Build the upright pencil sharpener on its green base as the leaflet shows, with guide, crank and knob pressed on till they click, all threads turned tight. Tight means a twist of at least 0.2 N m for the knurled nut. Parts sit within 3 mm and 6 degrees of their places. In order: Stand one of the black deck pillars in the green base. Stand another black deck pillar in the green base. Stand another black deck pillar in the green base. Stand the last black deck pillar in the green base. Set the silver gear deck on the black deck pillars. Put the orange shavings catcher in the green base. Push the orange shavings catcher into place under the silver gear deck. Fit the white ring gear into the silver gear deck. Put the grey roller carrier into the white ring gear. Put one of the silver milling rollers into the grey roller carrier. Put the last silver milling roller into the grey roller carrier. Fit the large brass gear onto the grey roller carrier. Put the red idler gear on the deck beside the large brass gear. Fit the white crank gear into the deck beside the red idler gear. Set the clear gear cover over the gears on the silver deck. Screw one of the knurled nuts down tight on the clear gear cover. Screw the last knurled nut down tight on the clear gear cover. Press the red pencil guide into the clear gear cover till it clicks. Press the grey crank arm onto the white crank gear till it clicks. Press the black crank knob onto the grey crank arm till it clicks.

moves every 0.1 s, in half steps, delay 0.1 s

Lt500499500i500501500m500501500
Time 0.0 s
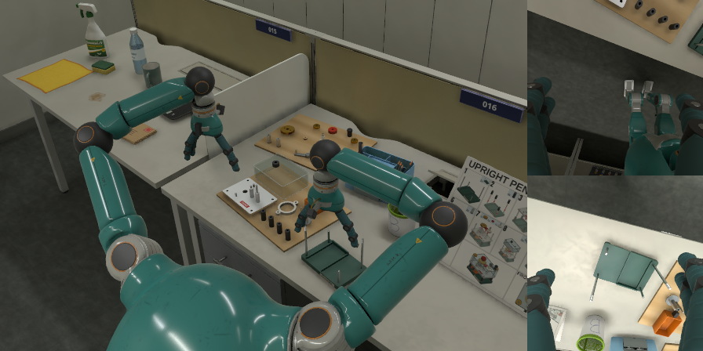C536 R520747520500600500413500550126t500425646i512574647m488574647e575699470 L448721572499600499587500450126t500575645i512426647m488426647e382687551

R508498489 L509508509500498500500t500491500i500509500m500509500
R519494472 L525520520500492500500t500488500i500512500m500512500e522510515
R533486452 L540542531500486500500t500489500i500511500m500511500e534518525
R545480436 L549566535500482500500t500492500i500511500m500511500e536518524
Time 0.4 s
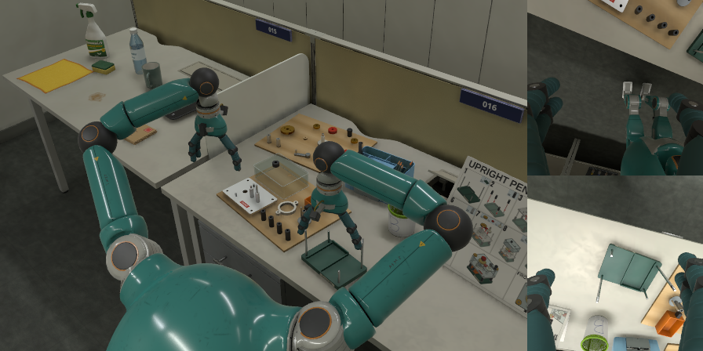C536 R523746516500600500413500550126t500425646i512574647m488574647e577699467 L452724574499600499588500453112t500565646i512436647m488436647e384688552

R552478424 L551582538502480499500t500493500i500511500m500511500
R554480420 L550588536502480499500t500494500i500511500m500511500
R554482420 L549590535502482499500t500494500i500511500m500511500
R554486420 L547592536502482499500t500494500i500511500m500511500
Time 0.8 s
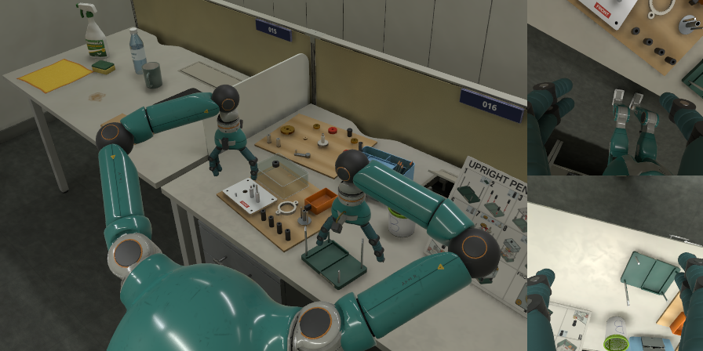C536 R534741500500600501413500550126t500425646i512574647m488574647e584699449 L463742583499600499594501467091t500557646i512449647m488449647e392693557

R554492420 L544594535501482497500t500493500i500511500m500511500e541528521
R553500423 L542594531501482497500t500492500i500511500m500511500e543530520
R542510436 L539594529502484499500t500491500i500512500m500512500e544530517
R529520457 L536594528502486499500t500491500i500512500m500512500
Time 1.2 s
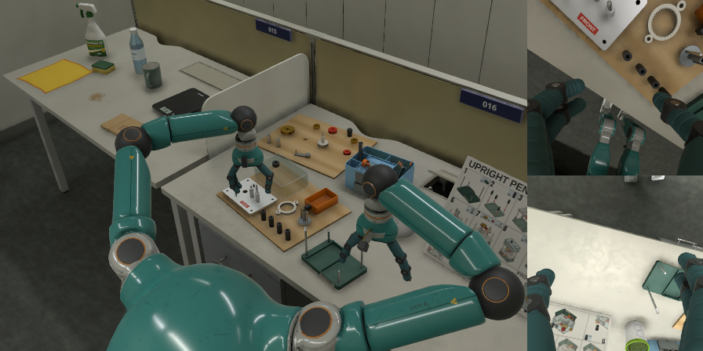C536 R544740485500600500413500550126t500425646i512574647m488574647e588702426 L471760589500600499598500478072t500550646i512460647m488460647e402699562

R517518477 L530584525502490499500t500491500i500512500m500512500
R507508492 L520566516502494499500t500490500i500513500m500513500
L511540508t500489500i500506500m500506500
L504516503t500488500i500506500m500506500
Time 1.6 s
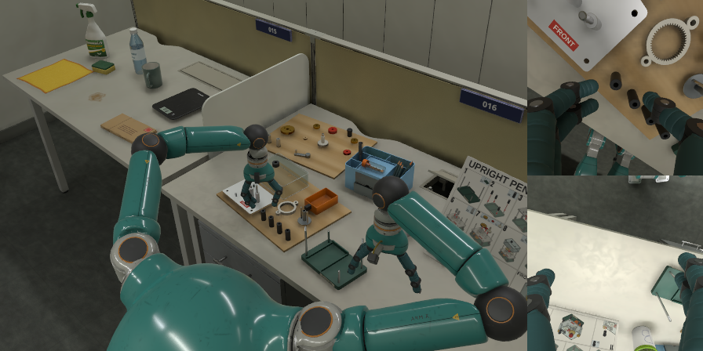C536 R549743478500600500413500550126t500425646i512574647m488574647e587704417 L478778594500600500599500486047t500539646i512474647m488474647e410707565

Lt500487500
Lt500496499i500505499m500505499
Lt500498499i500501499m500501499
Lt500495499i500503499m500503499
Lt500485496i500509497m500509497
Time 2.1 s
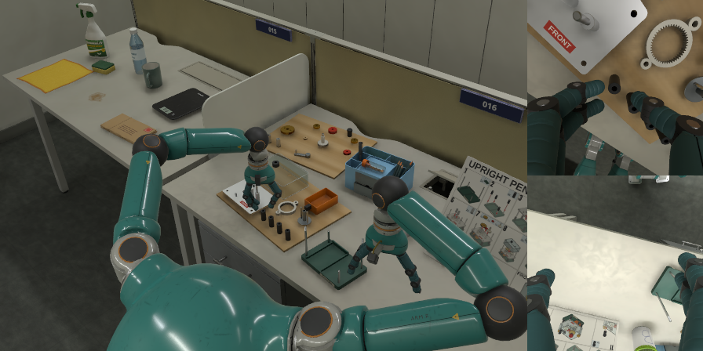C536 R549743478500600500413500550126t500425646i512574647m488574647e587704417 L478780594500600501599500487028t500526645i512481646m488481646e411708566

Lt500476491i500516494m500516494
Lt500500501i500497501m500497501
hold
Lt500512505
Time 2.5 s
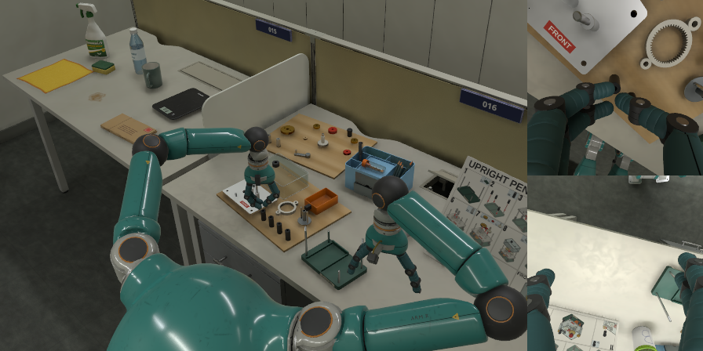C536 R549743478500600500413500550126t500425646i512574647m488574647e587704417 L478780594500600501599500486000t500508640i512491643m488491643e411708566

hold
L501512502498500501500
L503530501496500502500
L504538500496500502500
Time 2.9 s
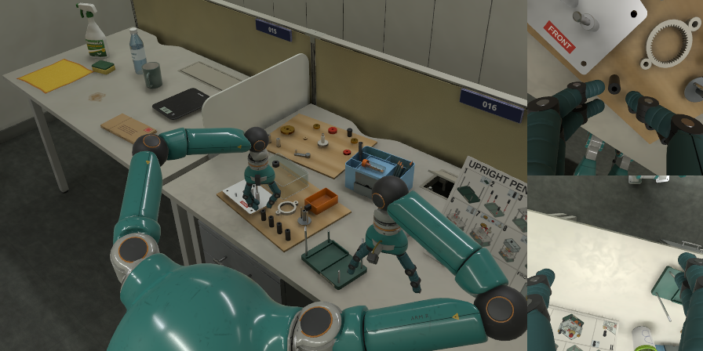C536 R549743478500600500413500550126t500425646i512574647m488574647e587704417 L478780594500600501599500486022t500520645i512481646m488481646e411708566

L503534501
L500520500
hold
hold
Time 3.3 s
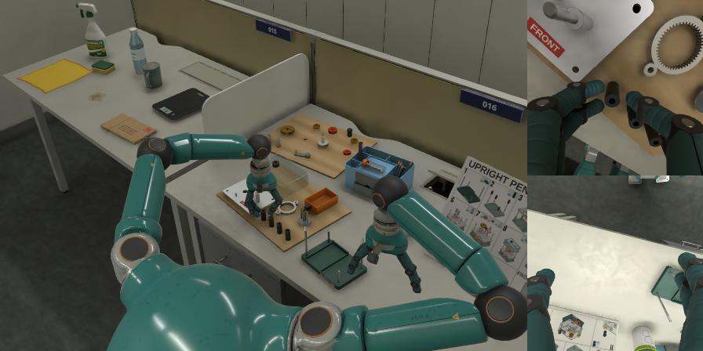C536 R549743478500600500413500550126t500425646i512574647m488574647e587704417 L479787595499600499599501486022t500520645i512481646m488481646e413712567

L500500500t500499500i500501500m500501500
Lt500495500i500505500m500505500
hold
Lt500495500i500505500m500505500
Lt500495500i500505500m500505500
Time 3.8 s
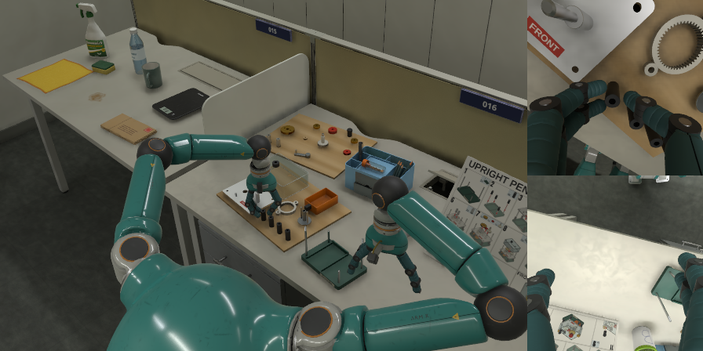C536 R549743478500600500413500550126t500425646i512574647m488574647e587704417 L479787594499600499599501486017t500518645i512483647m488483647e413712567

Lt500495500i500505500m500505500
Lt500495500i500505500m500505500
Lt500499499i500501499m500501499
Lt500496497i500503498m500503498
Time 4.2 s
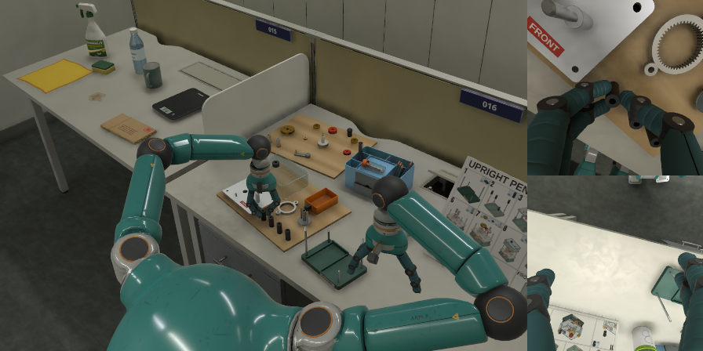C536 R549743478500600500413500550126t500425646i512574647m488574647e587704417 L479787594499600499599501486007t500513646i512488647m488488647e413712567

Lt500493497i500505498m500504498
hold
L500496500t500494498
L500490500i500505498
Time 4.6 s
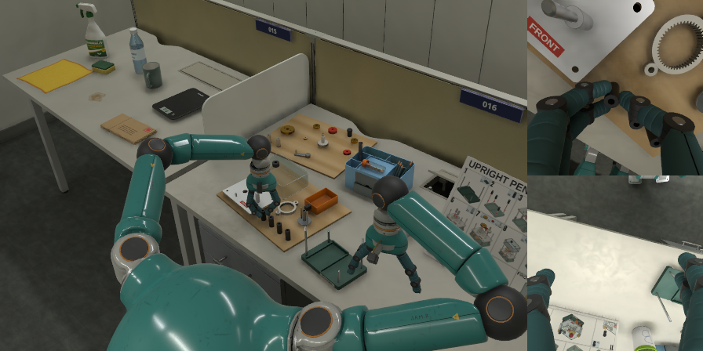C536 R549743478500600500413500550126t500425646i512574647m488574647e587704417 L479787594499600499599501486006t500511645i512488647m488489646e413712567

L500478500
L500466500
L500470500
hold
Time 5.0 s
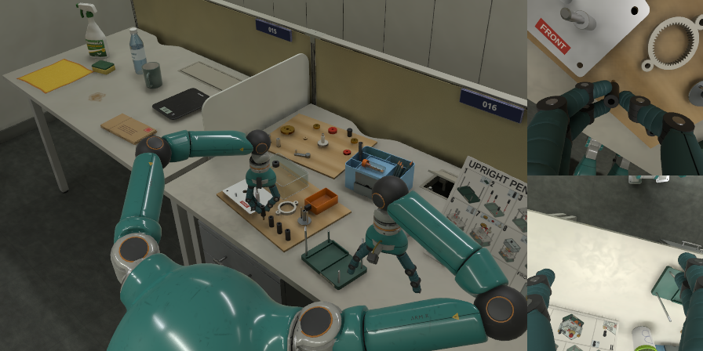C536 R549743478500600500413500550126t500425646i512574647m488574647e587704417 L479782594499600499599501486006t500511645i512488647m488489646e412710566

hold
L502496499
L511480494
L522462486500498500500
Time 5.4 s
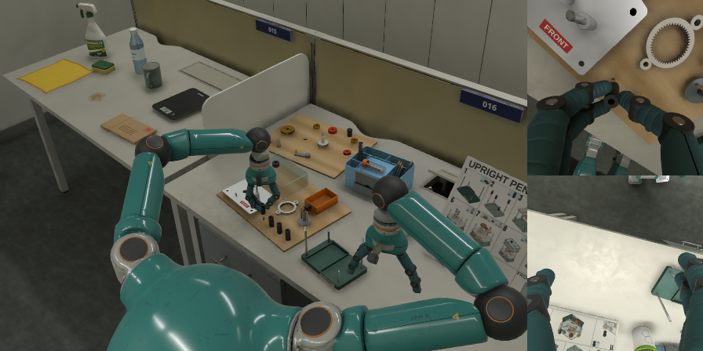C536 R549743478500600500413500550126t500425646i512574647m488574647e587704417 L479781594499600499599501486006t500511645i512488647m488489646e412709566

L539452472500494500500e529472491
L557452459501492502500e545468487
L573464451501490502500
L579476445501488502500
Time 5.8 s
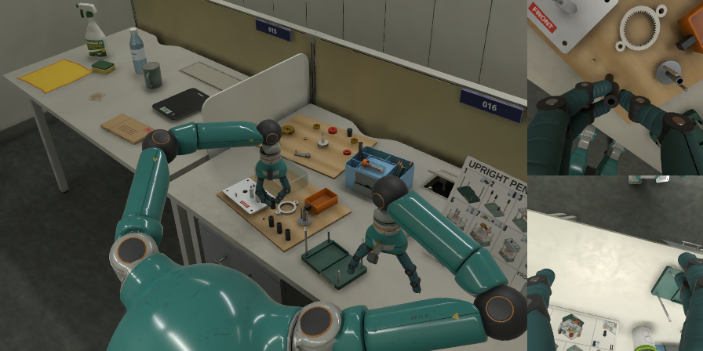C536 R548743478500600500413500550126t500425646i512574647m488574647e587704417 L489771587498600499600501491006t500511645i512488647m488489646e418704564

L581488444501486502500
L581496444503486501500
L583504443503486501500
L582508441500488500500
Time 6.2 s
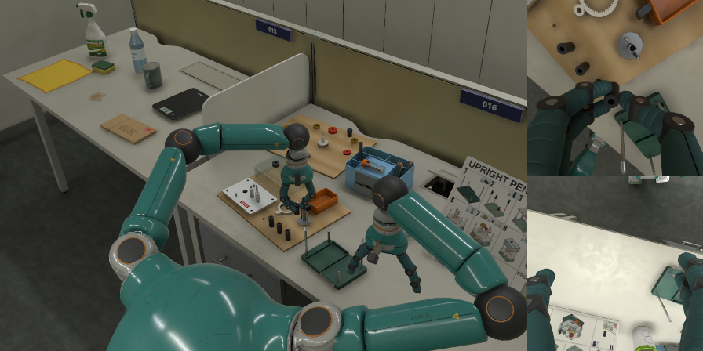C536 R549743478500600500413500550126t500425646i512574647m488574647e587704417 L506768575497600501600503501006t500511645i512488647m488489646e433702561

L577510444500488500500e574504468
L570510450501488502500e571504463
L557504462501492502500
L540502473502496499500
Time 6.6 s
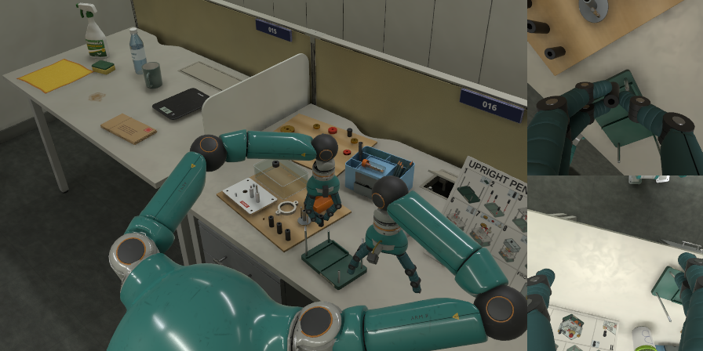C536 R549743478500600500413500550126t500425646i512574647m488574647e587704417 L523770564496600500599504510006t500511645i512488646m488489646e450703554

L520500487
hold
hold
hold
L500506504
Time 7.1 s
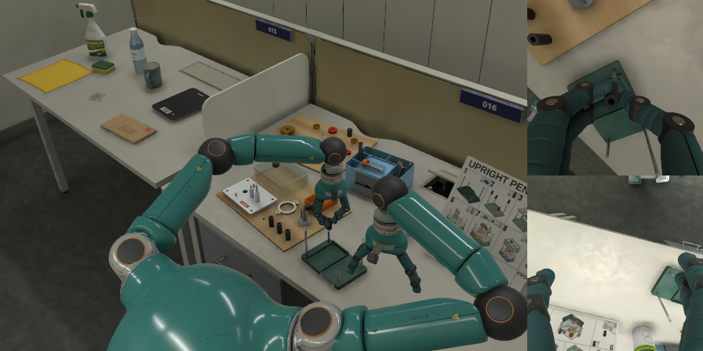C536 R548743478500600500413500550126t500425646i512574647m488574647e587704417 L526770561496600501599504511006t500511645i512488646m488489646e455704551

L499510507498500501500
L499512510
L499512510
L498510505
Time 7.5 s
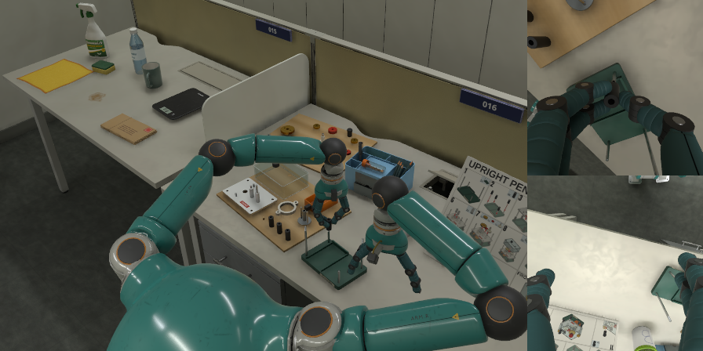C536 R549743478500600500413500550126t500425646i512574647m488574647e587704417 L526772563496600500599504511006t500511645i512488646m488489646e455706551

L500506500
L500504500
L500504500
L500504500
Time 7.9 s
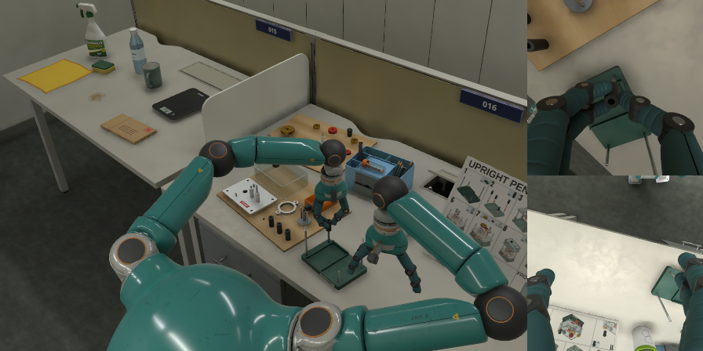C536 R549743478500600500413500550126t500425646i512574647m488574647e587704417 L526774563496600500599504511006t500511645i512488646m488489646e455707551

L500504500
L500504500
L500504500
L500506500
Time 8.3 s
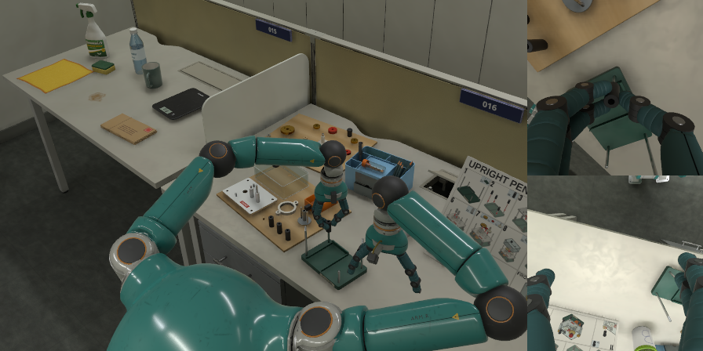C536 R549743478500600500413500550126t500425646i512574647m488574647e587704417 L526774563496600500599504511006t500511645i512488647m488489646e455707552

L500506500
hold
hold
hold
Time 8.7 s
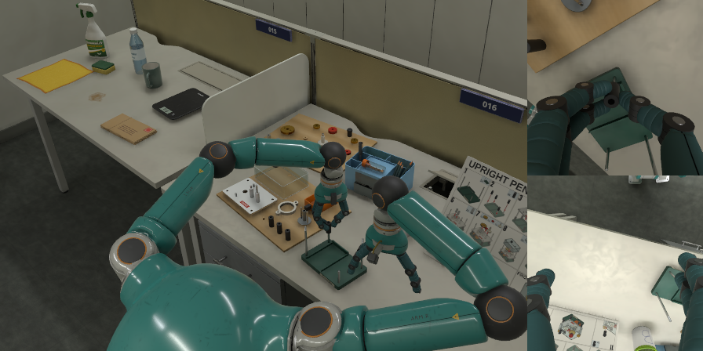C536 R549743478500600500413500550126t500425646i512574647m488574647e587704417 L526776563496600500599504511006t500511645i512488646m488489646e455708552

L500518500
L500534500
L500542500
L500536500
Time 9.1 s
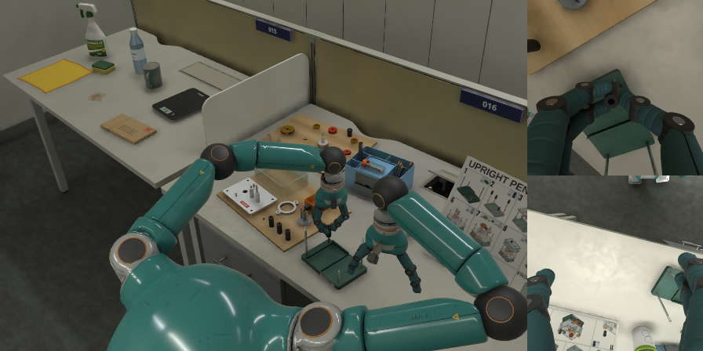C536 R549743478500600500413500550126t500425646i512574647m488574647e587704417 L526780563496600500599504511006t500511645i512488646m488489646e456709552

L500526500
L500516500
L500508500
hold
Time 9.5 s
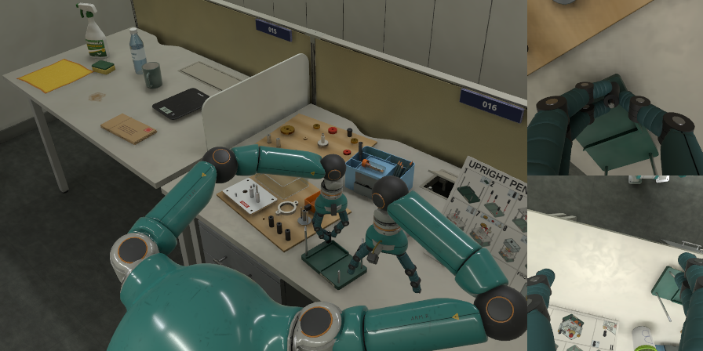C536 R549743478500600500413500550126t500425646i512574647m488574647e587704417 L526785563496600500599504511006t500511645i512488646m488489646e456712553

hold
Lt500496498i500503498
Lt500502499i500499499m500498499
Lt500507500i500494500m500493500
Lt500509501i500492501m500492501
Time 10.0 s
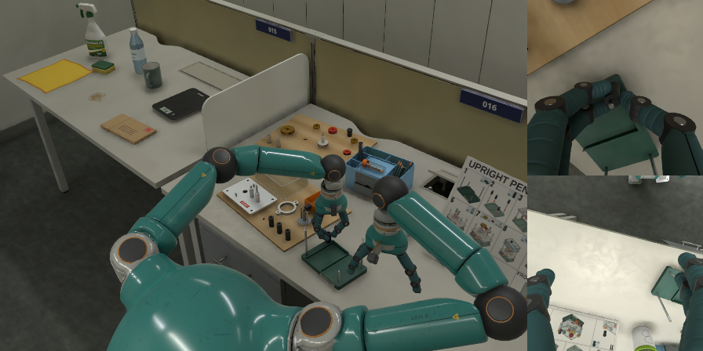C536 R549743478500600500413500550126t500425646i512574647m488574647e587704417 L526785563496600500599504511007t500512645i512488646m488488646e456713553

Lt500508501i500492501m500492501
Lt500504500i500496500m500496500
hold
hold
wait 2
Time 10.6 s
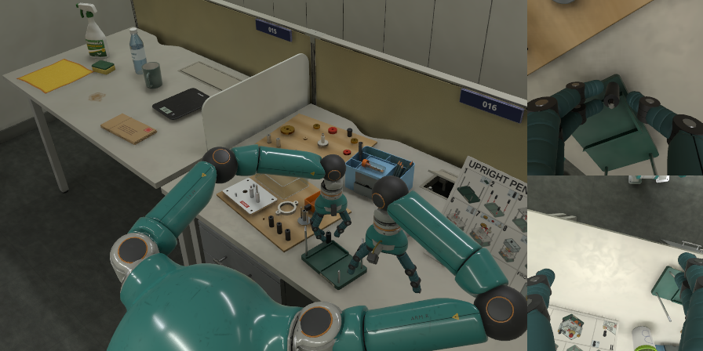C536 R549743478500600500413500550126t500425646i512574647m488574647e587704417 L526785563496600500599504511024t500521645i512480646m488480646e456713553

L500492500
L500480500
L500466500
L500456500
L500464500
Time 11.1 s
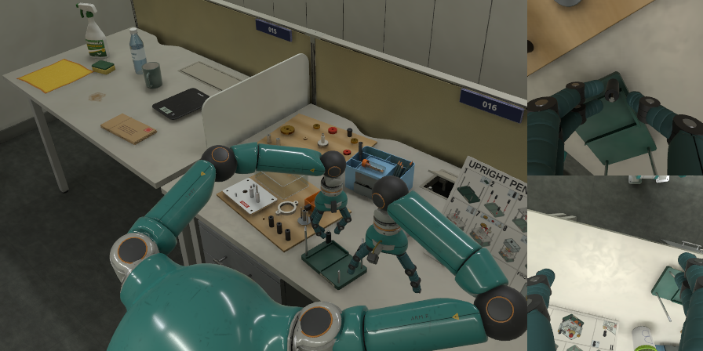C536 R549743478500600500413500550126t500425646i512574647m488574647e587704417 L526781563496600500599504511024t500521645i512480646m488480646e456711552

L500482500
hold
hold
hold
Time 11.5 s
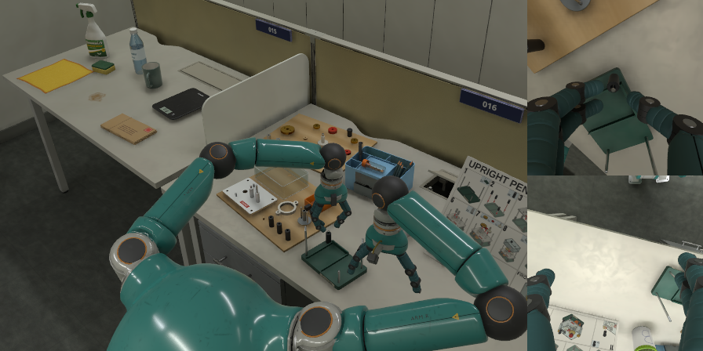C536 R549743478500600500413500550126t500425646i512574647m488574647e587704417 L526776563496600500599504511024t500521645i512480646m488480646e455708552

L489480501
L475458500
L454444500
L435444502e430450518
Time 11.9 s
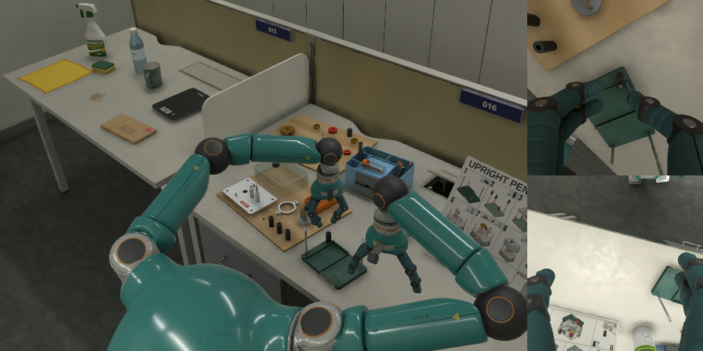C536 R549743478500600500413500550126t500425646i512574647m488574647e587704417 L523771563496600501599504511024t500521645i512480646m488480646e453705553

L418450504499500498500e412454523
L408462503e402462522
L402474504499500498500
L401480502
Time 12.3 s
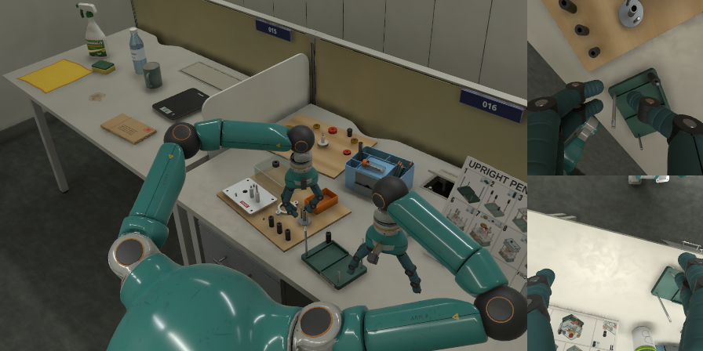C536 R549743478500600500413500550126t500425646i512574647m488574647e587704417 L504761564498600501599502511024t500521645i512480646m488480646e434696557

L399488503499500498500
L402492504
L403496503497500499500
L412498503e412498494
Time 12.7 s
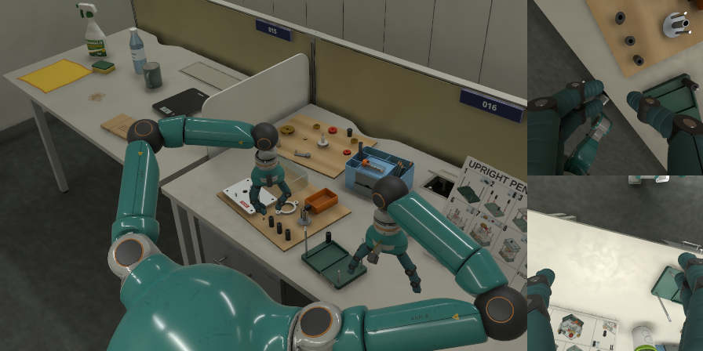C536 R549743478500600500413500550126t500425646i512574647m488574647e587704417 L485759565499600501599500511024t500521645i512480646m488480646e411693560

L430496502
L453494501500500500500
L476498502
hold
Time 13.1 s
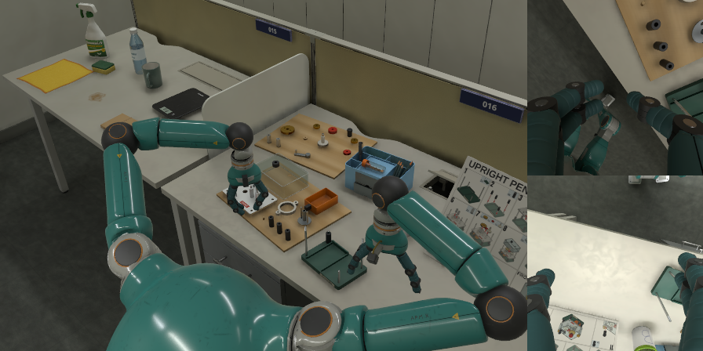C536 R548743478500600500413500550126t500425646i512574647m488574647e587704417 L469758565501600500599499511024t500521645i512480646m488480646e396693559

L500500500
hold
hold
B500502498
B500504494
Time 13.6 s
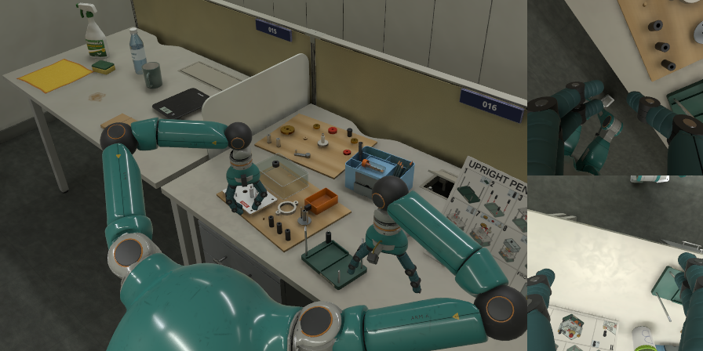C536 R549743478500600500413500550126t500425646i512574647m488574647e587704417 L469758565500600500599500511024t500521645i512480646m488480646e395694559

B499507490
B499511487
B499514483
B499517479
